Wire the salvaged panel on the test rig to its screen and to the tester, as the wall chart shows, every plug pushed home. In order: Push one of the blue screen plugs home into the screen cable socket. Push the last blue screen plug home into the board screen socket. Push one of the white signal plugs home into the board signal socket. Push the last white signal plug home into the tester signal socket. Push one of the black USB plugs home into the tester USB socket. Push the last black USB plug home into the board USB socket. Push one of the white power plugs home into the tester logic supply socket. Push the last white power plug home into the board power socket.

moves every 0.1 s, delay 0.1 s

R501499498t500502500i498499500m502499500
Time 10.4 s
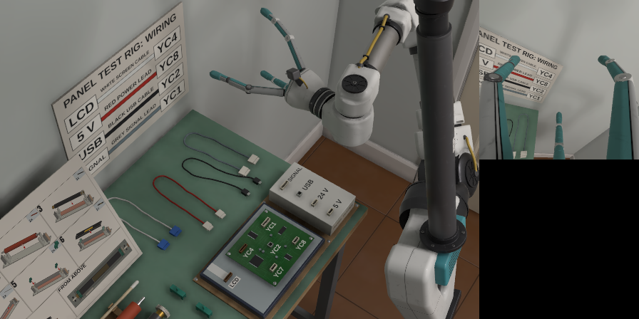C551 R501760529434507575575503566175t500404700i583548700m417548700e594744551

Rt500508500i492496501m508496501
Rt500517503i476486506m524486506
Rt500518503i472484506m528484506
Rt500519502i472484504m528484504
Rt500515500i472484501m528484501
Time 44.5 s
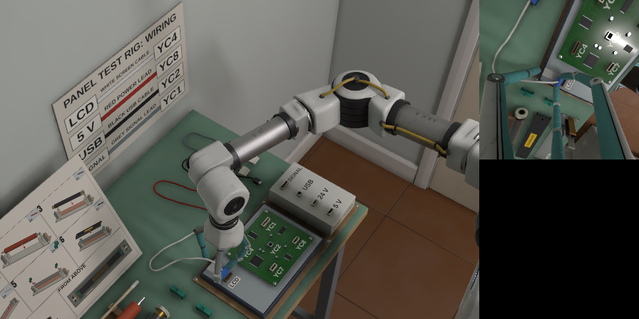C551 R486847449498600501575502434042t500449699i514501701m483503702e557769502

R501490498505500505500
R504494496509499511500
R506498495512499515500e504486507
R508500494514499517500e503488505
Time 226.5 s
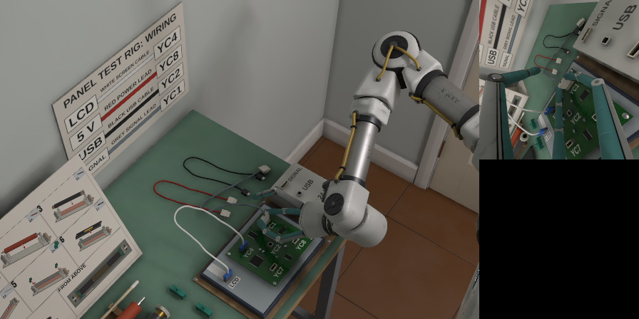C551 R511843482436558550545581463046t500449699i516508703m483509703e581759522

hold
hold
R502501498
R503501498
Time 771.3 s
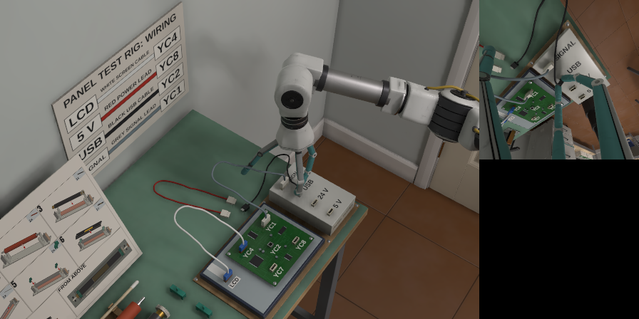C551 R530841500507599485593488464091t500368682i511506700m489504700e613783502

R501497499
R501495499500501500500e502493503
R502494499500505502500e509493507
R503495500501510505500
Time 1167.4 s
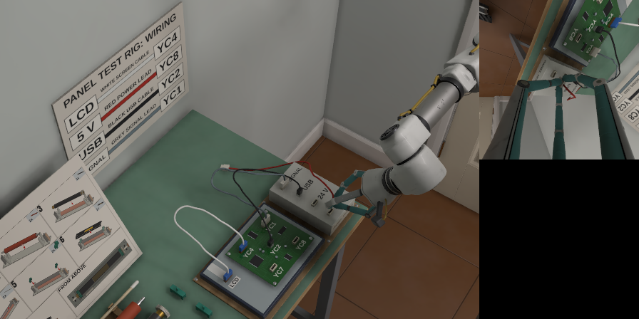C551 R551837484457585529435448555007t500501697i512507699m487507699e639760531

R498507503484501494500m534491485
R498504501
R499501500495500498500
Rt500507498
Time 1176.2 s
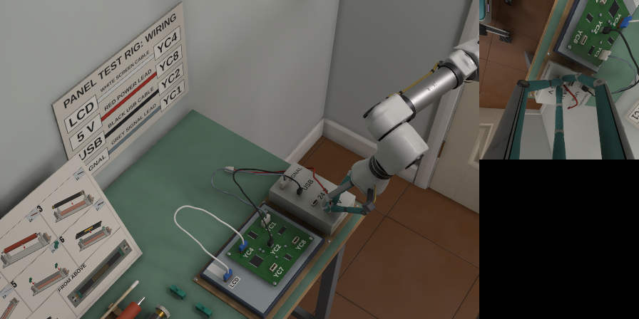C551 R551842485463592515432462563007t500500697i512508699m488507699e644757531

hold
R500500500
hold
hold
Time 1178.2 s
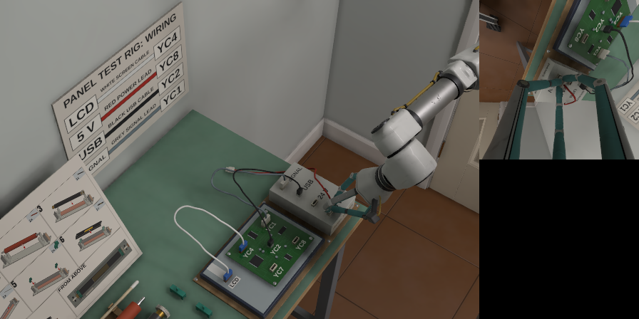C551 R551842485457586527434450556007t500500697i512508699m488507699e640762530

hold
R500500499501500500500
hold
hold
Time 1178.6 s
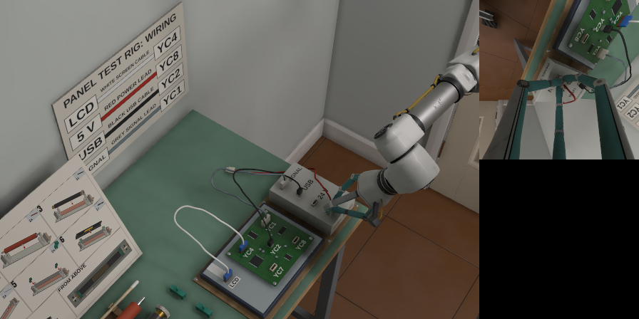C551 R551842485457586528435449556007t500500697i512508699m488507699e640762530

R501501498503500501500
R501502497506500502500
R501503496508500503500
R501503496509500503500
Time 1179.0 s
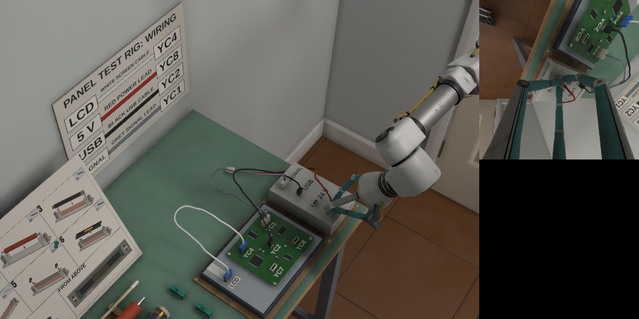C551 R551842485455584532435445553007t500501697i512508699m488508699e639764530

R501502496
hold
R500501498502500501500
hold
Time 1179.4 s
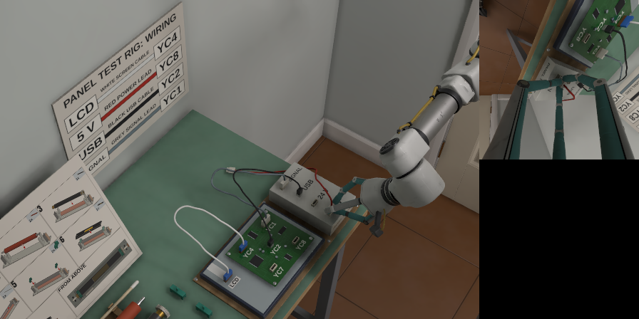C551 R551842485454581537436441550007t500501697i512508699m488508699e637766529

hold
hold
R500501499
hold
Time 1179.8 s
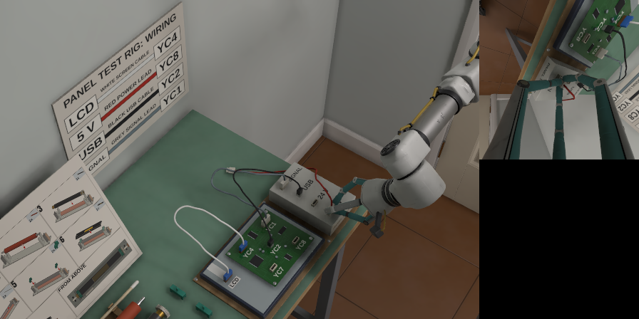C551 R551842485454580537437441550007t500501697i512508699m488508699e637767528

R500502499
hold
hold
hold
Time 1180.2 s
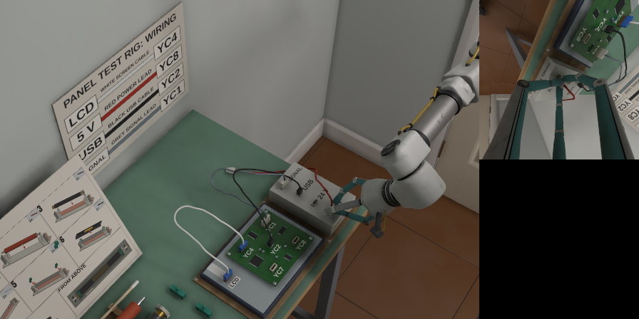C551 R552842485453580537437440550007t500501697i512508699m488508699e637767528

R500503500
hold
hold
hold
hold
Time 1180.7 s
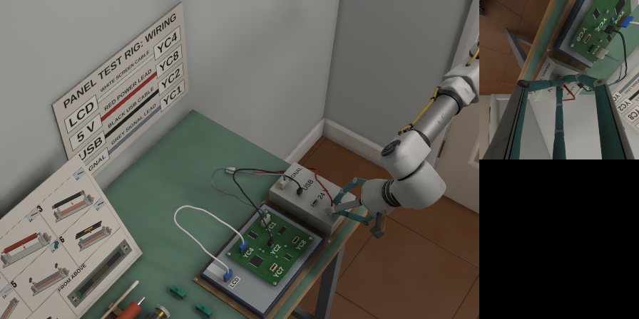C551 R552843485453580537437440549008t500501697i512508699m488508699e637767528

R500503499
hold
hold
R500504500
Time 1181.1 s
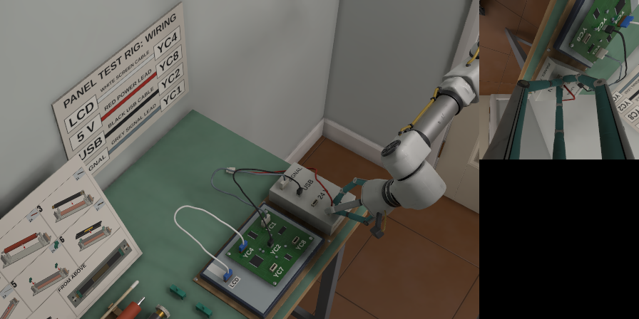C551 R552843485453580537437440549008t500501697i512509699m488508699e637767528

hold
hold
hold
hold
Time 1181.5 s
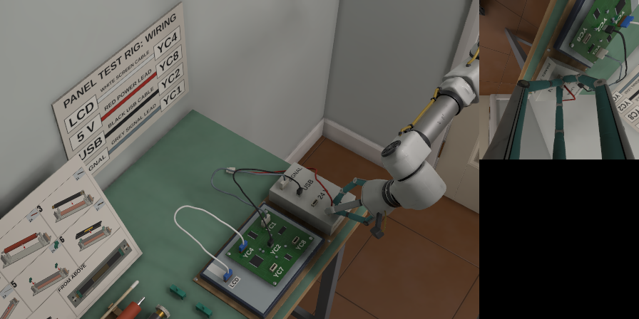C551 R552843485453580537437440549008t500502697i512509698m488508699e637767528

hold
hold
hold
hold
R499504499t500504499i464489483m537490483
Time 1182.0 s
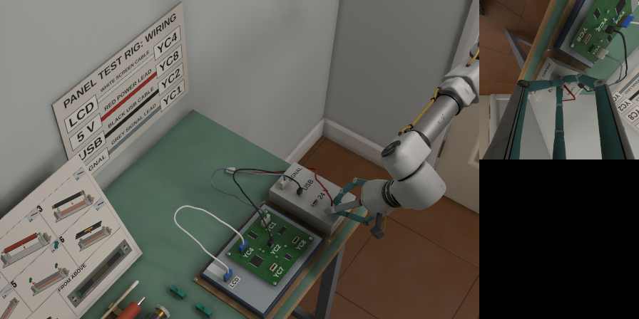C551 R552843485453580537437440549008t500502697i512509698m488508699e637767528

Rt500505498i463488482m538489482
hold
R499504499
Rt500504499
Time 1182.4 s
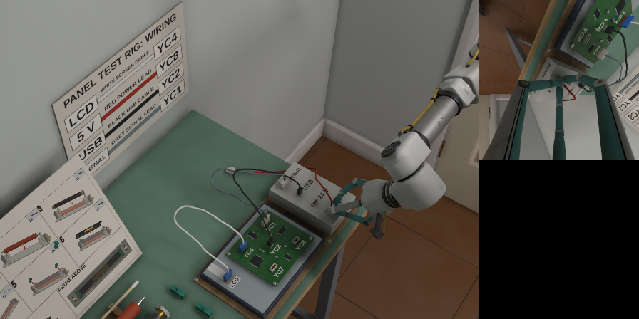C551 R552843485453580537437440549009t500502696i512509698m488508699e637767528

hold
Rm539489481
hold
hold
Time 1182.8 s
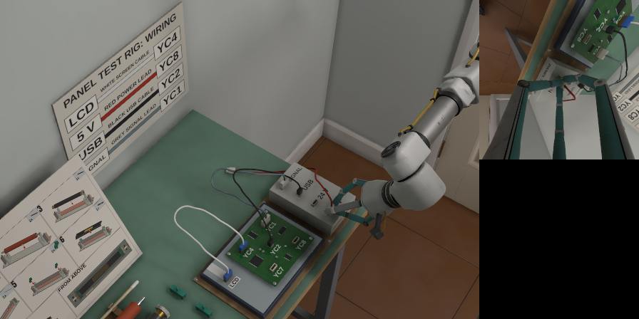C551 R552843484453580537437440549009t500502697i512509698m488508698e637767528

R499504499i462488482
R499505499
hold
hold
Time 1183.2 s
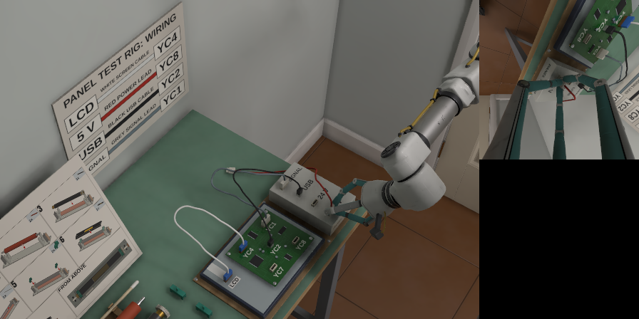C551 R552843484453580537437440549009t500502696i512509698m488509698e636767528

hold
R499505500
R499506500
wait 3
R499506500i462488482
hold
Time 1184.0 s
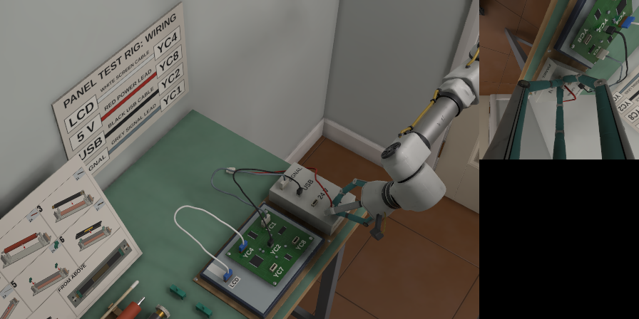C551 R552843484453580537437440549009t500503696i512509698m488509698e637767528

hold
R499507500
hold
hold
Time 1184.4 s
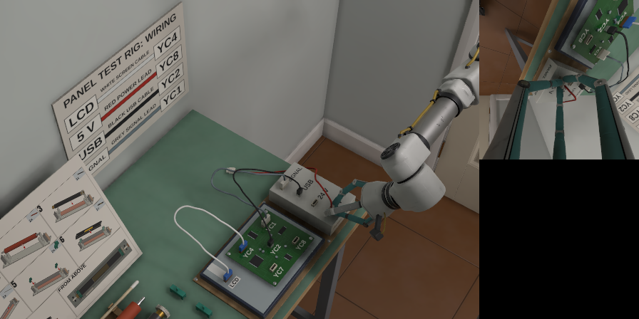C551 R552844484453580537437440549009t500502696i512509698m488509698e637768528

R499505500
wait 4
R499504500
R499502499
R499501499
R500500499
R500500499
hold
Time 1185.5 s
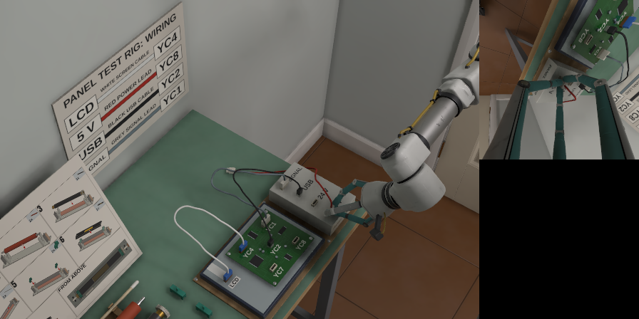C551 R552844484453580537437440549009t500502697i512509698m488509698e637768528

hold
R500499498
R500498498
hold
hold
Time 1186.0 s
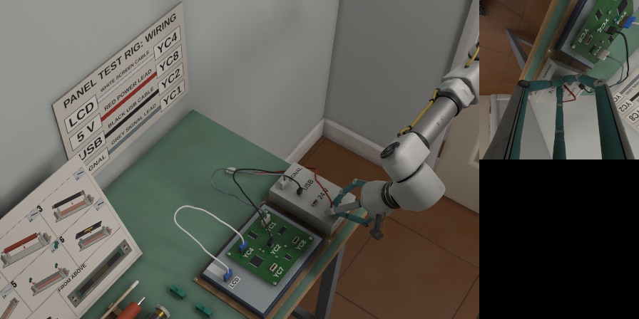C551 R552844484454581537437441550008t500502697i512509698m488508698e636767528

Rt500503499i472489488m528489488
Rt500501500i490497497m511497497
R500498499t500499500i500501500m500501500
Ri501501500m499501500
Rt500498500i501501500m499501500
Rt500498500i501501500m499501500
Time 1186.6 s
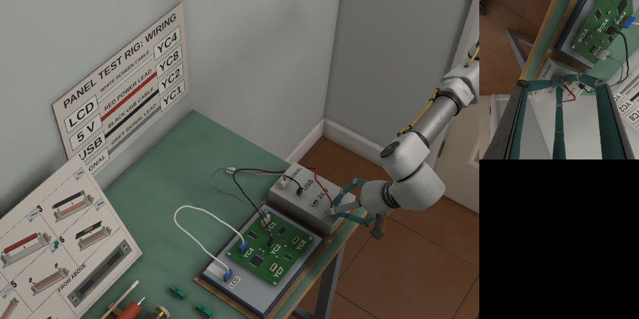C551 R552844484454581537437441550011t500499697i514509699m485509699e636767528

Rt500491501i505503500m496503500
Rt500483501i507504500m493505500
Rt500485501i505502500m494503500
Rt500491501i501500500m498500500
Rt500495501i498498500m502498500
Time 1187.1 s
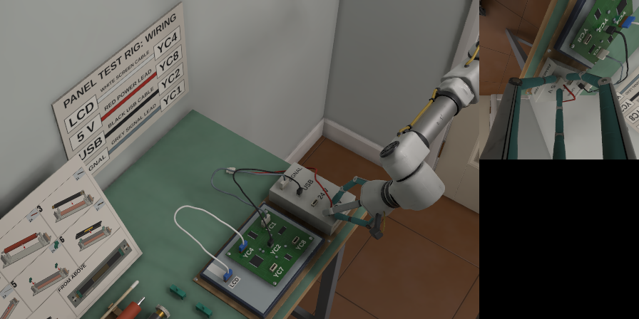C551 R551843485454580537437441550030t500485698i521512699m478513699e636767528

R501499498t500495502i497498500m503498500
R501498498t500494502i497498500m504498500
hold
R501498498t500493502
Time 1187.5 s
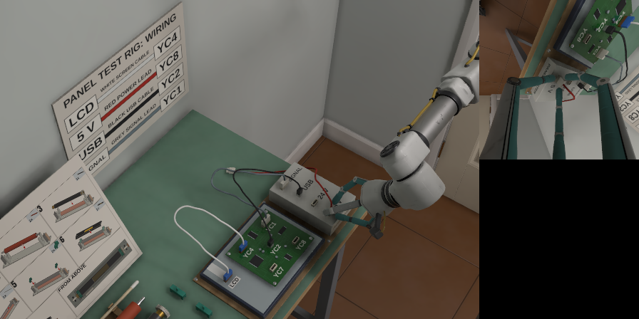C551 R551843484454580537437441550025t500483699i517510699m482510699e636767528

R501498498
R501498498t500493502
R501498498
hold
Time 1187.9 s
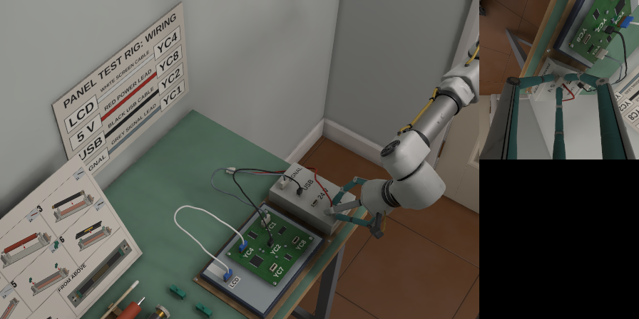C551 R552842484454580537437441550026t500481700i517510699m483510699e636767528

hold
hold
R502498497t500495501
R503497496
R505495495
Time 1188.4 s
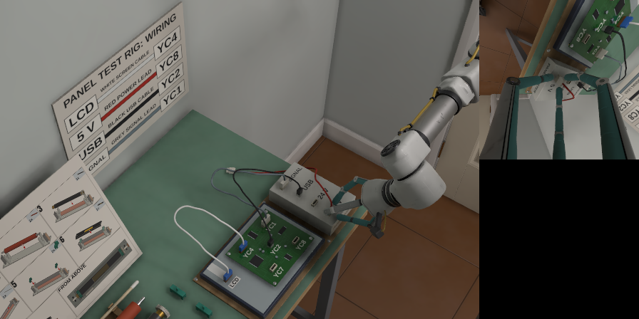C551 R552842484454581537437441550028t500479700i517510699m483510699e636767528

R506493494
R507489494t500503499
R508486493t500505499
R508484493
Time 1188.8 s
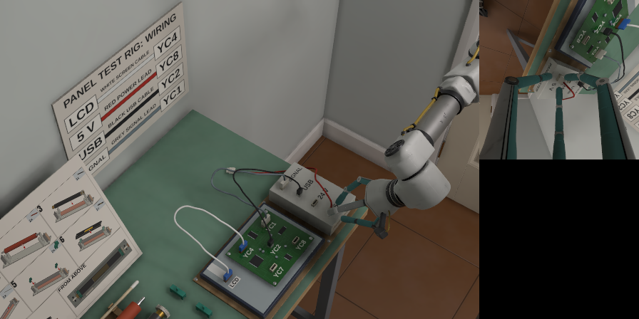C551 R554840483454581537437441550028t500479700i517510699m483510699e637766529

R507484492e498489504
R505486492e484475509
R504489495e474462511
Re478465510
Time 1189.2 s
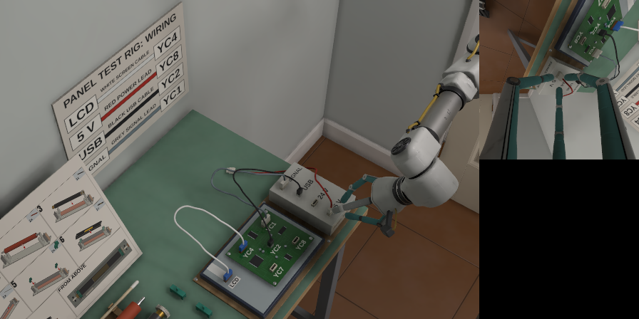C551 R556835481453580537437440550026t500481700i517510699m483510699e632761530

hold
R502498499
hold
hold
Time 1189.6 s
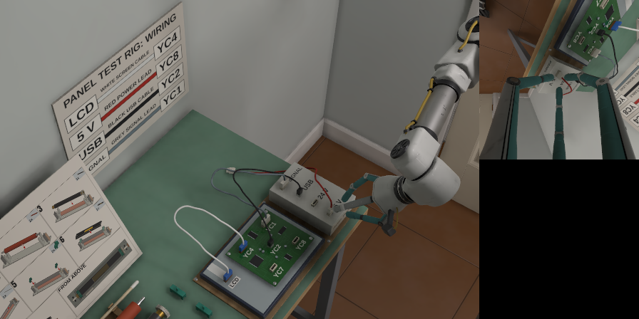C551 R556835481453580537437441550026t500481700i517510699m483510699e628756531

hold
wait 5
R499494503498502500500
R497488509495505501500
R494479518491510503500
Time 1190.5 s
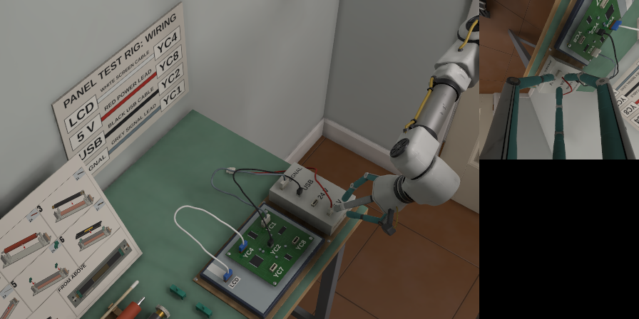C551 R556834482454581536437442552026t500481700i517510699m483510699e630755532

R491473524488513504500
R489472529485516505500
R487474530484517505500
R486480530483518506500
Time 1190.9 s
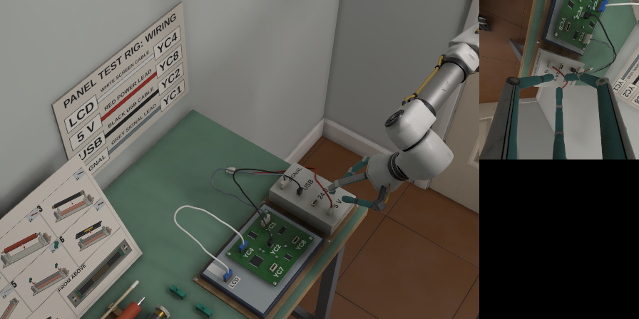C551 R553826490456584532450447569026t500481700i517510699m483510699e640747534

R484485530483518506500
R484490530483518506500
R483492529483518506500
R484493529483518506500
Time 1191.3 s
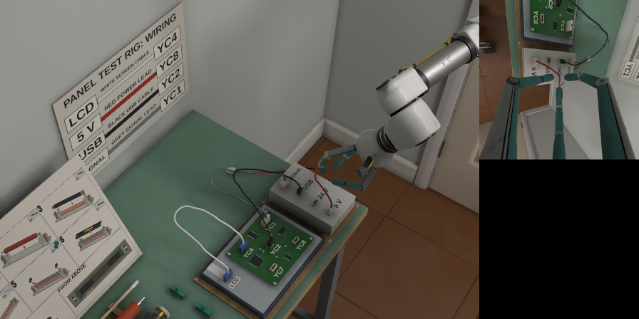C551 R548823499456586525468459585026t500481700i517510699m483510699e649743534

R484493529483519507500
R484494529483519507500
R484494529483519506500
R482497528483518506500
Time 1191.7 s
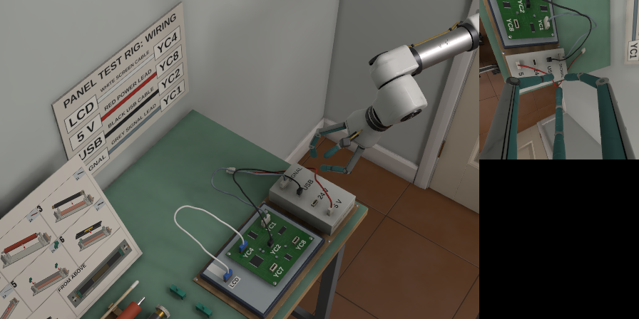C551 R543821508454587518489474596026t500481700i517510699m483510699e655741533

R481500526483518506500
R479504524483518506500
R478507522483518506500
R477509521483518506500
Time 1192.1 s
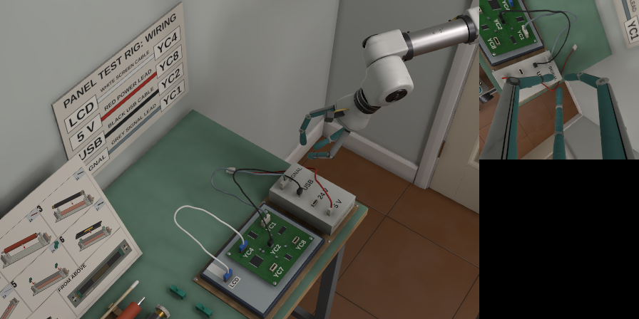C551 R537822516452587511509493599026t500481700i517510699m483510699e655741533

R477509520483518507500
R477509520483519507500
R478509520483519507500
R477509520483519506500e491507500
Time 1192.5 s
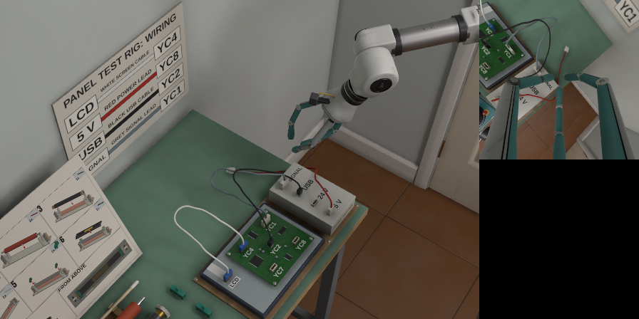C551 R529825523447585505529512595026t500481700i517510699m483510699e653744533

R477510520483518506500e491507500
R477510520483518506500
R477510520483518506500
R478510520483519506500
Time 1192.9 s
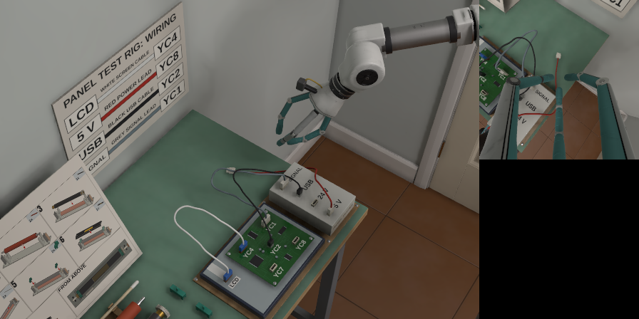C551 R522829530442582500545532583026t500481700i517510699m483510699e650747533

R478510520483519506500
R478511518483519507500
R477512516483519507500
R478516511483519506500
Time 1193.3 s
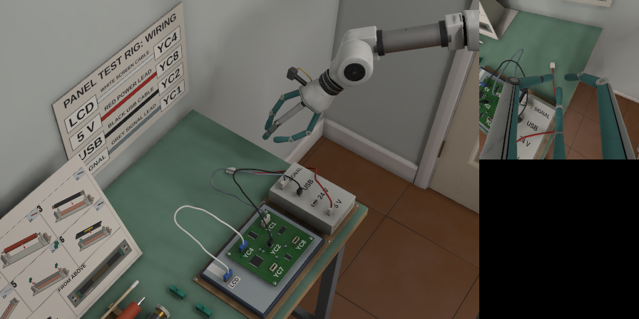C551 R514832536437577498558549565026t500481700i517510699m483510699e646751533

R477520505484518506500
R478523501484518506500
R477525498484519506500
R478525498483519506500
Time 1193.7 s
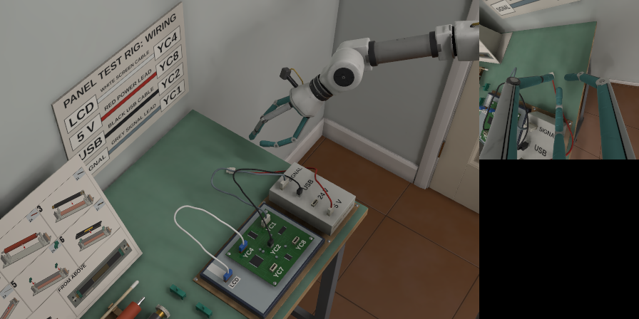C551 R507839538431573497565563543026t500481700i517510699m483510699e641757532

R478526497483519506500
R477526497483519506500
R477525496484518506500
R479523493485517505500
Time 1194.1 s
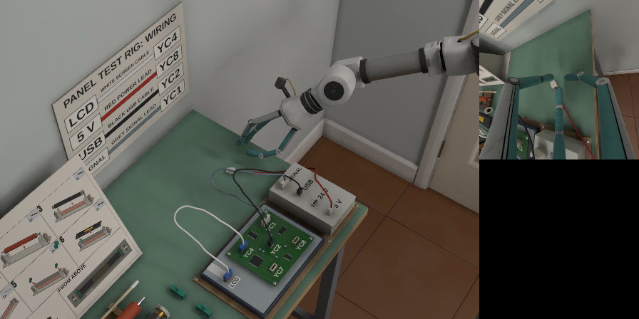C551 R499847538426568498567573516026t500481700i517510699m483510699e635765529

R481520488488514505500
R484517480492509503500
R486513475e484505496
R489509475
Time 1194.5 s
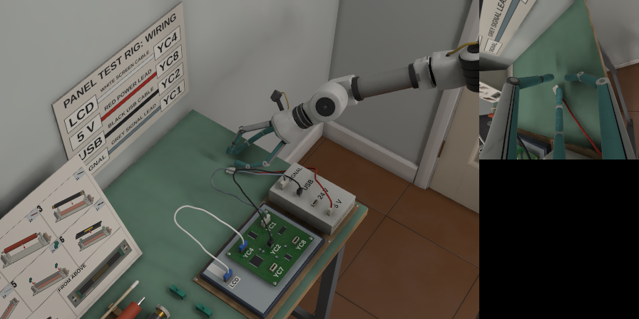C551 R493853534424564500564576500026t500481700i517510699m483510699e630770527

R492505478
R496503485
R499501490m497502502
Rm496503502
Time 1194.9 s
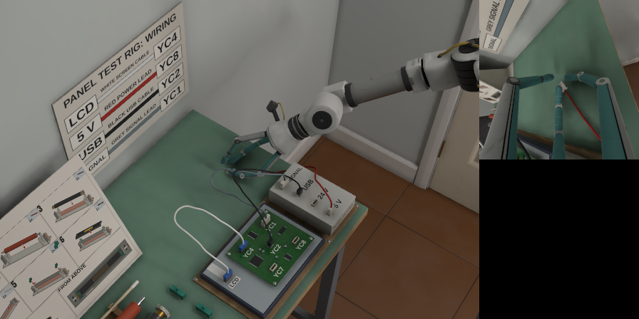C551 R491855529423564500564577500023t500481700i517510699m487506698e627769527

Rm495505503
Rm494506503
Rm494507503
Rm493508503
hold
Rm493509503
Rm492510503
hold
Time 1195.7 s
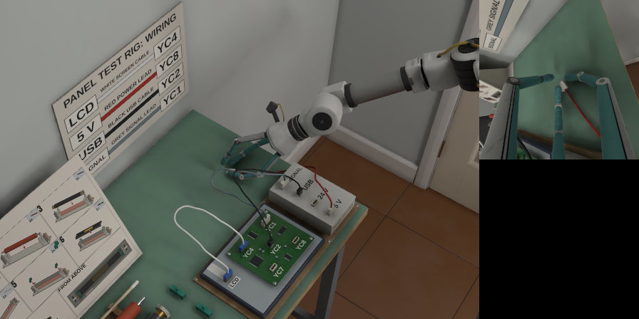C551 R491855529423564500564577499024t500481700i517510699m485507699e627768527

Rm492511503
hold
hold
R501497497m492512503
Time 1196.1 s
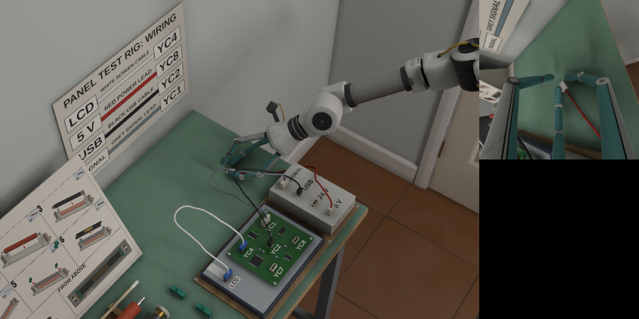C551 R491855529423564500564577499025t500481700i517510699m484508699e627768527

R501494497m491512502
R501491497m491512502
R502491496
R502492497m498505501
